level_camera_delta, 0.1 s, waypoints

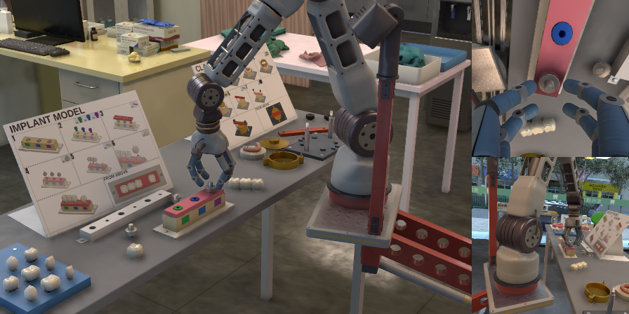R -62 745 1700, 5 99 13, -93 0 36, 34, tips 18 -25 146, 18 25 147, -18 25 146, -18 -25 146. Base. Camera 826, 0 37 93, 100 0 0

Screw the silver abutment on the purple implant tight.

R499504501500482500492t500506500i500496500m500494500r500506500 B500500500
